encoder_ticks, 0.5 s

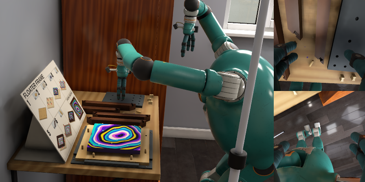R joints 146 83 -69 129 -42 101 5, 281 -177 283, 0 0 -100, -17 -99 0, 113, tips 0 -65 145, 12 64 147, -12 65 146. L joints 118 40 -76 78 -83 92 -14, 556 29 91, 0 0 -100, 21 -98 0, 87, tips 0 55 146, 12 -49 147, -12 -49 147. Torso joints 400. Base. Camera 123 1587 736, 21 -91 -36, -97 -24 5
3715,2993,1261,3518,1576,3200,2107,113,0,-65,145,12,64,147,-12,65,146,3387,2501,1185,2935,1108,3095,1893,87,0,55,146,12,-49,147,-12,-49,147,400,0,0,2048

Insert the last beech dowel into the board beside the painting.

3715,2993,1261,3518,1576,3200,2107,112,0,-65,145,12,64,147,-12,65,146,3386,2535,1194,3032,1120,3096,1974,51,0,40,138,12,-26,130,-12,-25,131,400,0,0,2048
